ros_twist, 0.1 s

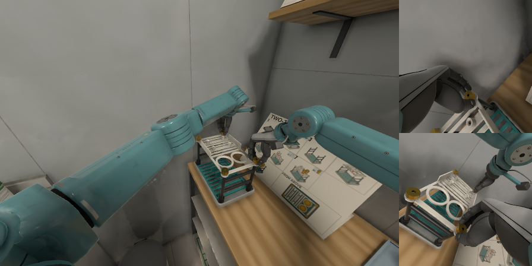R 620 87 186, 0 1 -100, 60 80 1, 19, tips 15 27 124, 24 61 126, 7 62 126. L 747 280 187, 0 0 -100, -65 -76 0, 20, tips 15 -29 124, 24 -64 125, 7 -63 126. Base. Head 34 29. Camera 186 50 509, 73 48 -49, 55 -83 0

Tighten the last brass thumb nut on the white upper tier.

right_twist: {linear: {x: 0.000, y: 0.004, z: -0.001}, angular: {x: 0.01, y: 0.00, z: -0.18}}
right_gripper: {position: 0.005}
right_thumb: {thumb_x: 0.008, thumb_y: 0.082, thumb_z: -0.008}
right_index: {index_x: -0.009, index_y: -0.032, index_z: -0.008}
right_middle: {middle_x: 0.000, middle_y: 0.021, middle_z: -0.008}
left_twist: {linear: {x: 0.002, y: 0.004, z: 0.002}, angular: {x: 0.00, y: 0.00, z: -0.13}}
left_gripper: {position: 0.004}
left_thumb: {thumb_x: 0.000, thumb_y: 0.000, thumb_z: 0.000}
left_index: {index_x: 0.001, index_y: -0.033, index_z: 0.001}
left_middle: {middle_x: 0.000, middle_y: 0.018, middle_z: -0.007}
cmd_vel: {linear: {x: 0.000, y: 0.000}, angular: {z: 0.00}}
head: {pan: 0.00, tilt: 0.00}
